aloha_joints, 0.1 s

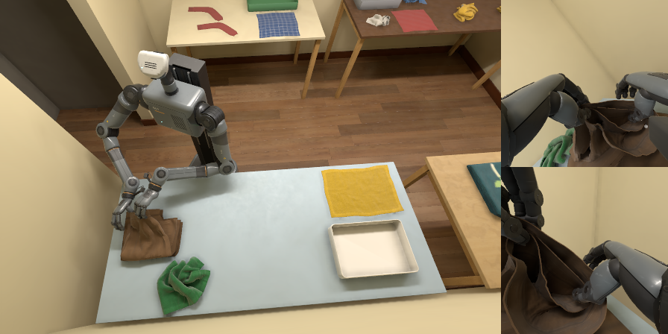R joints 39 42 -71 84 -54 -39 155, 667 -28 86, 62 53 -58, 77 -26 58, 50, tips 17 15 124, 27 80 125, 6 83 125, -16 80 121. L joints 16 23 -44 111 -36 -60 64, 599 50 164, 64 -1 -77, -77 2 -64, 0, tips 17 -42 121, 25 -58 125, 6 -58 125, -13 -52 121. Torso joints 648. Base. Camera 720 690 1329, -43 -18 -88, -37 93 0
[0.283, 0.407, -0.776, 1.944, -0.635, -1.043, 1.121, 0.00, 0.017, -0.042, 0.121, 0.025, -0.058, 0.125, 0.006, -0.058, 0.125, -0.013, -0.052, 0.121, 0.686, 0.732, -1.234, 1.467, -0.939, -0.681, 2.704, 0.52, 0.017, 0.015, 0.124, 0.027, 0.080, 0.125, 0.006, 0.083, 0.125, -0.016, 0.080, 0.121, 0.648, 0.000, 0.000, 0.000]

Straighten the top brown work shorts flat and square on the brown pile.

[0.283, 0.407, -0.776, 1.945, -0.635, -1.044, 1.121, 0.00, 0.021, -0.068, 0.108, 0.023, -0.039, 0.117, 0.006, -0.047, 0.120, -0.013, -0.052, 0.120, 0.704, 0.754, -1.237, 1.471, -0.925, -0.656, 2.673, 0.54, 0.017, 0.012, 0.124, 0.027, 0.081, 0.125, 0.006, 0.081, 0.125, -0.016, 0.081, 0.121, 0.649, 0.000, 0.000, 0.000]
